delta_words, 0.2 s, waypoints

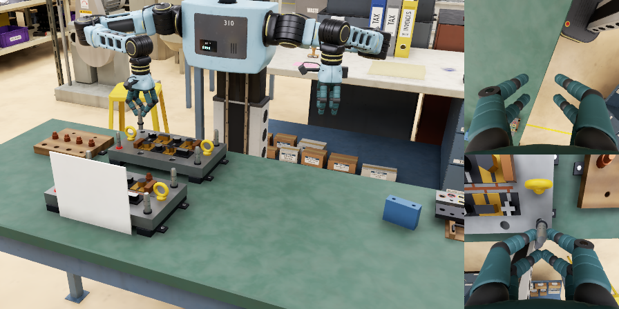R -295 594 1537, -1 100 0, -92 -1 38, 10, tips 18 -13 130, 19 13 131, -19 6 127, -19 -6 128. L 285 498 1336, 1 100 0, 7 0 100, 38, tips 19 27 131, 19 -27 131, -19 -27 131, -19 28 131. Base. Camera 717, 1 44 90, 100 -1 0

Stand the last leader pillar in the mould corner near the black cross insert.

R right 4 down 2 away 1 ccw 1 close 10t500512495i500480490m500490495r500511494 L right 0 open 1i500500499m500500500r500500500 B500500500
